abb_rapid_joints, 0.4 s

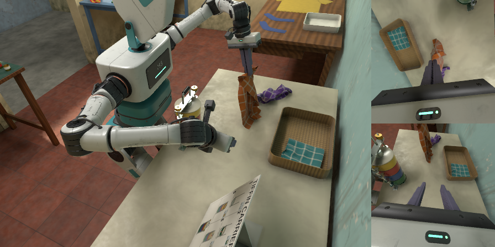R joints 124 63 -118 88 -36 70 -63, 506 -237 228, 14 69 -71, 98 -20 0, 49. L joints 124 40 -99 98 107 -89 -45, 491 167 257, 25 -5 -97, -94 21 -26, 3. Torso joints 286. Base. Camera 661 -837 855, -33 67 -66, 92 39 -6
T_ROB_R: MoveAbsJ [124.0,63.0,-118.2,88.2,-36.2,69.5,-62.8], vmax, fine, tool0;
T_ROB_R: g_MoveTo 49.4;
T_ROB_L: MoveAbsJ [124.5,39.8,-99.2,98.5,107.1,-88.8,-44.5], vmax, fine, tool0;
T_ROB_L: g_MoveTo 2.8;
Set_torso [285.7];
Set_base [0.0,0.0,0.0];

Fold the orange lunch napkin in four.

T_ROB_R: MoveAbsJ [124.0,63.0,-118.2,88.2,-36.3,69.5,-62.8], vmax, fine, tool0;
T_ROB_L: MoveAbsJ [124.7,42.0,-99.2,106.1,109.4,-90.3,-36.2], vmax, fine, tool0;
T_ROB_L: g_MoveTo 0.0;
